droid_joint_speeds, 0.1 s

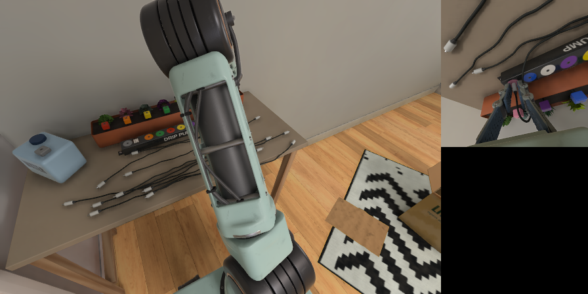R joints -10 33 -38 104 57 25 -54, 631 -203 843, 52 -15 -84, 22 98 -4, 17. Torso joints 210. Base. Camera -7 100 1348, 63 -30 -71, -43 -90 0

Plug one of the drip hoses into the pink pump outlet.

[-0.05, 0.01, -0.06, -0.06, -0.07, 0.06, 0.10, 0.81, 0.000, 0.000, 0.000, 0.00]
